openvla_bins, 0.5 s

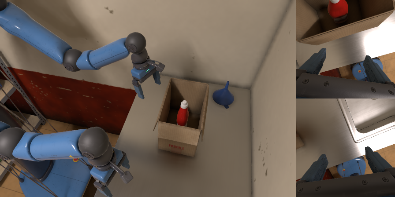R -102 260 717, 15 67 72, -48 69 -54, 94. L 6 -44 952, 23 70 67, -68 61 -41, 94. Camera 1865, -4 -64 -76

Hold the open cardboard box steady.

180 56 150 100 148 87 195 150 121 109 91 137 87 239
